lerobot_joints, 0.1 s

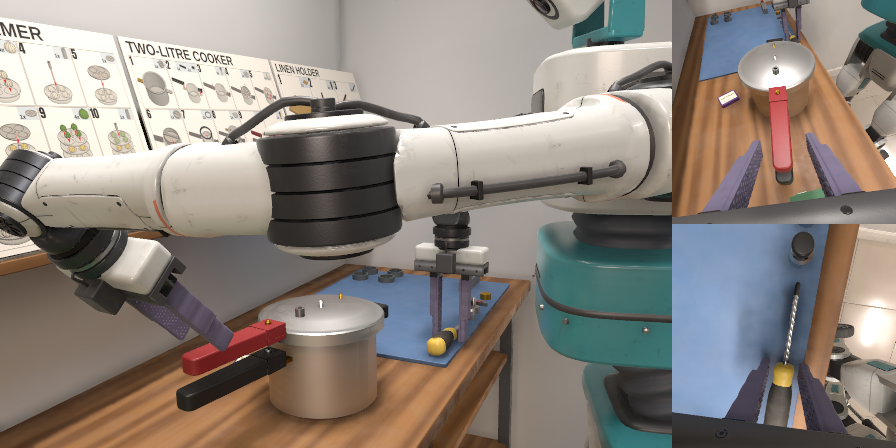R joints 85 80 -114 138 67 -69 -15, 272 -288 23, 1 5 -100, -98 21 0, 38. L joints 85 41 -88 58 -48 90 -94, 526 193 178, -24 -66 -71, -94 34 0, 60. Torso joints 373. Base. Camera 194 789 412, 26 -95 -16, -97 -26 -3
{"right_j1.pos": 84.9, "right_j2.pos": 79.7, "right_j3.pos": -114.1, "right_j4.pos": 138.4, "right_j5.pos": 67.4, "right_j6.pos": -69.1, "right_j7.pos": -15.3, "right_grip.pos": 30, "left_j1.pos": 85.3, "left_j2.pos": 41.4, "left_j3.pos": -88.0, "left_j4.pos": 58.0, "left_j5.pos": -47.6, "left_j6.pos": 90.2, "left_j7.pos": -94.2, "left_grip.pos": 47, "t1.pos": 372.7, "forward.pos": 0.0, "left.pos": 0.0, "turn_left.pos": 0.0}

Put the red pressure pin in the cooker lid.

{"right_j1.pos": 85.2, "right_j2.pos": 79.9, "right_j3.pos": -113.9, "right_j4.pos": 138.6, "right_j5.pos": 67.8, "right_j6.pos": -69.5, "right_j7.pos": -15.4, "right_grip.pos": 30, "left_j1.pos": 85.3, "left_j2.pos": 41.4, "left_j3.pos": -88.0, "left_j4.pos": 58.0, "left_j5.pos": -47.6, "left_j6.pos": 90.2, "left_j7.pos": -94.2, "left_grip.pos": 47, "t1.pos": 372.7, "forward.pos": 0.0, "left.pos": 0.0, "turn_left.pos": 0.0}
